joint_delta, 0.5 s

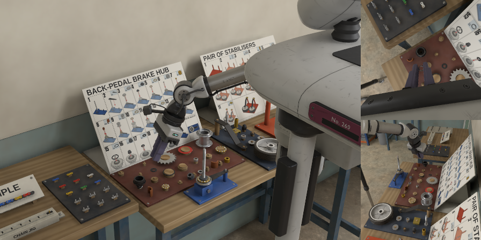R joints 51 108 -105 113 -68 46 -26, 718 117 113, 10 41 -91, 98 -22 1, 14. Torso joints 659. Camera -443 791 948, 74 -49 -47, -55 -84 1

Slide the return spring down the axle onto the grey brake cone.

R710505635670455560665495
